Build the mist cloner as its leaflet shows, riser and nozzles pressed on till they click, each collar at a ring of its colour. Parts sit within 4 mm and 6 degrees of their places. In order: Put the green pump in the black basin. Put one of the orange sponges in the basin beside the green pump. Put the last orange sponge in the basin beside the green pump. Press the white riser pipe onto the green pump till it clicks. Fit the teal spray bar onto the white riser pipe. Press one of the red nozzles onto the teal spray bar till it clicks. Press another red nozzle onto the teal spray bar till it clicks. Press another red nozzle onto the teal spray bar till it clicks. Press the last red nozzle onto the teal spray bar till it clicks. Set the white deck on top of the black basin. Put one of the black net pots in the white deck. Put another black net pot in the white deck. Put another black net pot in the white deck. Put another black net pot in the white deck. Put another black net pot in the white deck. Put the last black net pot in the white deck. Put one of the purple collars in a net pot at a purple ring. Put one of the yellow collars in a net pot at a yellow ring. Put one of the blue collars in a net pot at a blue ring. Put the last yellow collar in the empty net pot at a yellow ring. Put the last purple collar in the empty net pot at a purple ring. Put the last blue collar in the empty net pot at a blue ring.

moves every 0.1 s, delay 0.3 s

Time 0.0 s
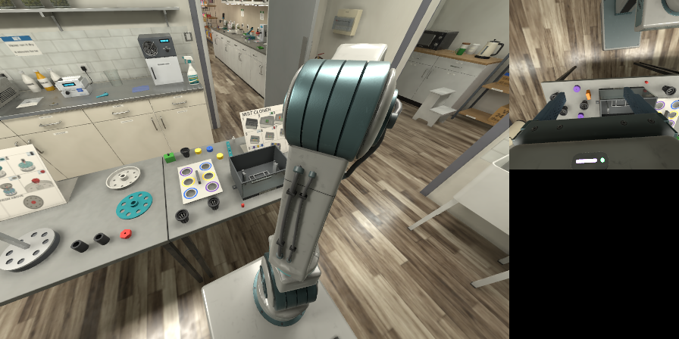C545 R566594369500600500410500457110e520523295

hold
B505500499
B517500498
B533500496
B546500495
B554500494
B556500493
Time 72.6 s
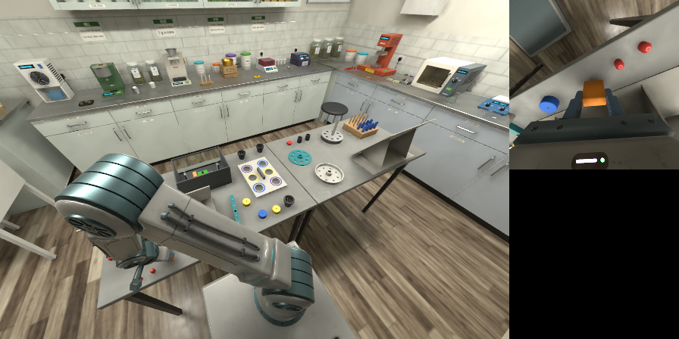C545 R408685309499597526400500495041e449550286

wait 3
R500491500
R500480500
R501466500
R501457500
R500450500e535474507
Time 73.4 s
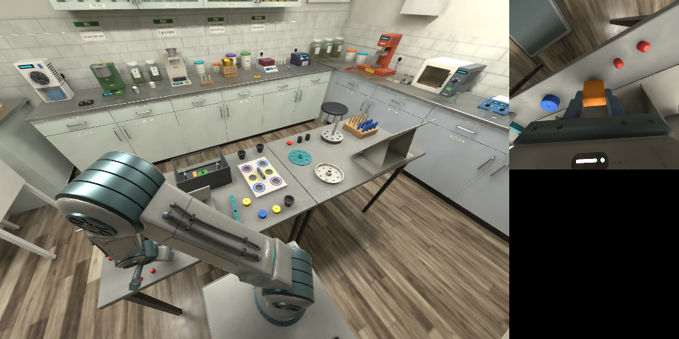C545 R408683309499597526400500495041e450549286

R501446501
R504445505
R509446508
R513448513
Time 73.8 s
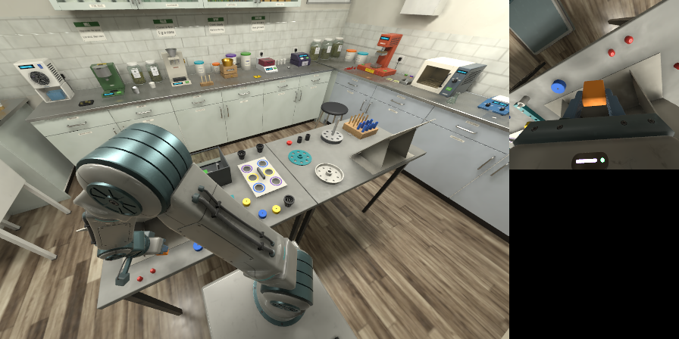C545 R408664309499597526400500495041e462539288

R515449515
R517450516
R518451518
R517453522
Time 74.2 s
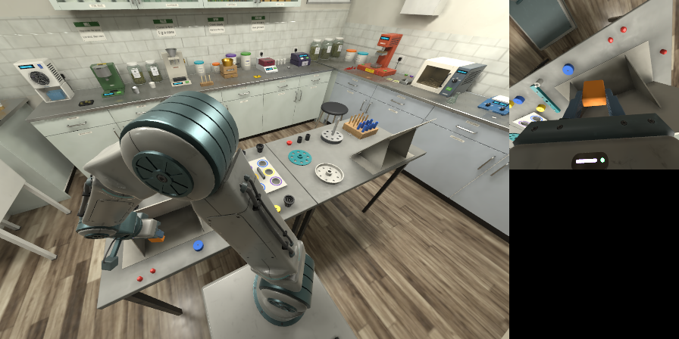C545 R412641313498597526400500495041e479530288

R516456528
R514464536
R512474544500502500500
R507490550500506499500
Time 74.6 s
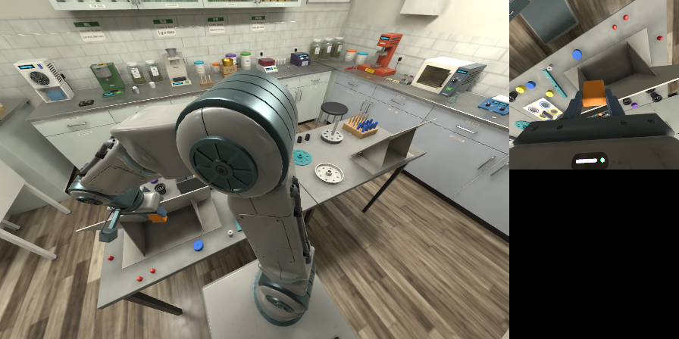C545 R420618323498597525400500495041e497523284

R503505554501511499500
R499517553501514500500
R497523550501515500500
R498525549501516500500
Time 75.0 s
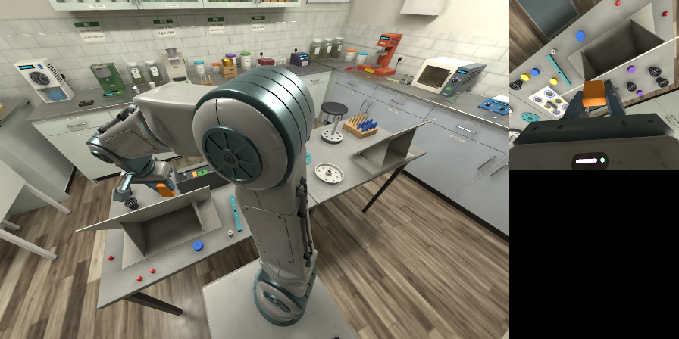C545 R423612343501597525400500504041e495524289

R498527548501517500500
R500527549500518501500
R502526548500518501500
R504526548501519500500
